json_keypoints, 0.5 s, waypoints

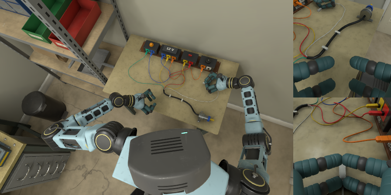R 542 -56 16, 0 85 -53, 100 0 0, 0, tips 19 -6 109, 19 7 109, -19 9 109, -19 -7 109. L 317 171 83, 35 -74 -57, -90 -43 0, 18, tips 19 17 109, 19 -17 109, -19 -17 109, -19 17 109. Base. Camera 94 19 983, 25 22 -94, 34 -93 -13
{"right": {"points": [541.7, -157.9, 79.4, 531.7, -56.4, 15.5, 551.7, -56.4, 15.5], "thumb": [18.6, -6.2, 108.8], "index": [18.6, 6.7, 108.8], "middle": [-18.6, 8.6, 108.8], "ring": [-18.6, -7.4, 108.7]}, "left": {"points": [275.3, 259.9, 151.5, 300.0, 162.6, 83.2, 334.6, 178.8, 83.2], "thumb": [18.6, 17.0, 109.4], "index": [18.6, -17.4, 108.8], "middle": [-18.6, -17.1, 109.0], "ring": [-18.6, 17.3, 108.8]}, "base": [0.0, 0.0, 0.000]}

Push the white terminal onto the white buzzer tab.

{"right": {"points": [518.0, -141.0, 107.3, 534.2, -40.6, 42.9, 553.5, -45.7, 42.8], "thumb": [18.6, -5.2, 107.5], "index": [18.6, 5.0, 107.5], "middle": [-18.6, 6.5, 107.3], "ring": [-18.6, -5.4, 107.3]}, "left": {"points": [274.4, 258.8, 152.0, 300.1, 161.9, 83.5, 334.0, 178.2, 83.4], "thumb": [18.6, 17.0, 109.3], "index": [18.6, -17.4, 108.7], "middle": [-18.6, -16.3, 109.0], "ring": [-18.6, 16.6, 108.8]}, "base": [-0.1, 0.0, 0.000]}
